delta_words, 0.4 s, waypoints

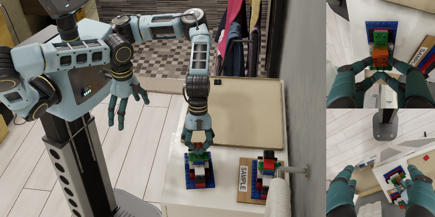R -167 777 919, 0 100 0, 55 0 83, 112, tips 19 -66 131, 19 66 131, -19 66 131, -19 -66 131. L 37 952 915, -4 97 -26, 100 4 -1, 24, tips 19 19 130, 19 -21 130, -19 -4 128, -19 5 128. Base. Camera 1062, -5 64 76, 100 8 0

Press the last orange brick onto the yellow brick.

R right 1 near 1 L down 14 near 2 tipaway 0 close 15t500468482i500545470m500535469r500465470 B500500500
